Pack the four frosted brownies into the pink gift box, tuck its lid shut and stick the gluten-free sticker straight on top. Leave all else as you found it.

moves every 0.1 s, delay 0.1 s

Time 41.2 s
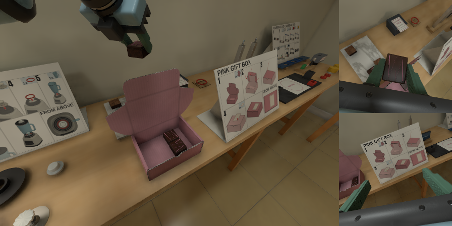C543 R610537290476542588597500526110e635584213 L483529342519576562595500470042e400508283 E500543

L528522469499482500500e533483504
L526527471499482500500
L522532474500482500500
L518535478500482500500
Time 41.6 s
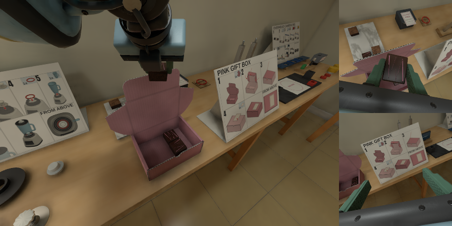C543 R610537290476542588597500526110e635584213 L495539329502577564600500497043e415501285 E500543

L511540483500482500500
L503546489500482500500
L494549497499484500500
L486548504499486500500e507520511
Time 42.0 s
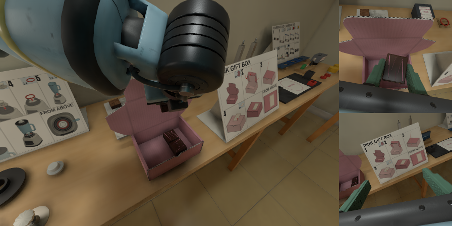C543 R610537290476542588597500526110e635584213 L498558323484576563597500524042e429503290 E500543

L480548509500488500500e501521510
L479547511500490500500e498521509
L479547511500491500500
L481547511500491500500
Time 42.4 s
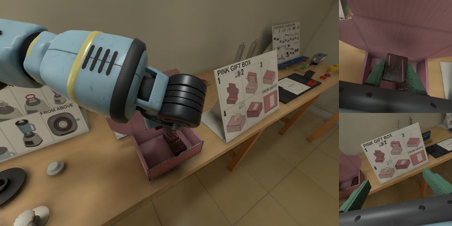C543 R610537290476542588597500526110e635584213 L490579327474577559591500541042e430512294 E500543

L486537508500493500500
L494517503
L499503500
hold
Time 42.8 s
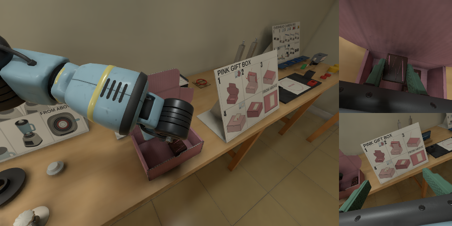C543 R610537290476542588597500526110e635584213 L485591329469577556588500548042e429521297 E500543

hold
L499520500
L498539499
L499545499e508524506
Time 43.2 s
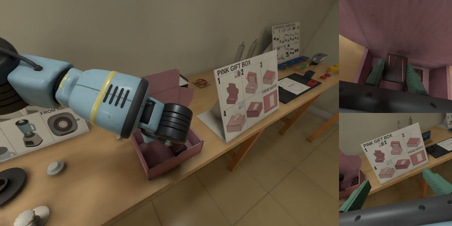C543 R610537290476542588597500526110e635584213 L485597329469577556588500548042e430523298 E500543

L500540499
L500531499
L500520500500500500516
L500510500
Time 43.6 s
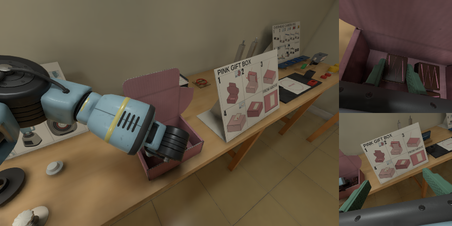C543 R610537290476542588597500526110e636583213 L485612328469577556588500548042e433533300 E500543

hold
L500500500
hold
hold
L500483500
